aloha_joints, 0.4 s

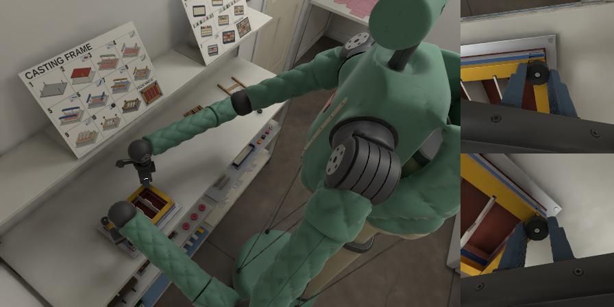R joints 43 10 -65 81 41 -94 22, 736 116 896, 0 -1 -100, 60 -80 0, 27. L joints 10 31 -15 102 34 -101 -17, 669 366 898, 0 -1 -100, 60 80 -1, 27. Torso joints 942. Base. Camera 307 741 2027, 10 -62 -78, -95 -29 12
[0.174, 0.544, -0.263, 1.785, 0.591, -1.771, -0.298, 0.25, 0.747, 0.167, -1.129, 1.412, 0.723, -1.637, 0.379, 0.25, 0.942, 0.000, 0.000, 0.000]

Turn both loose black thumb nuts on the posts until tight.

[0.253, 0.711, -0.466, 1.780, 0.751, -1.660, -1.070, 0.22, 0.628, 0.093, -0.940, 1.409, 0.544, -1.722, 1.165, 0.21, 0.942, 0.000, 0.000, 0.000]
